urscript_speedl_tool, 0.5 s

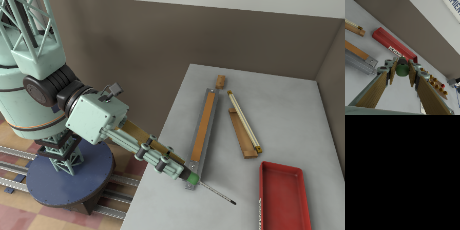R -3 456 323, 83 39 -39, -15 -53 -84, 32. Camera 600, 0 68 73, 100 1 0

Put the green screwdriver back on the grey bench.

speedl(in_tool([-0.133, 0.006, -0.004, -0.25, 0.33, 0.88]), a=5)
rq_move(255)
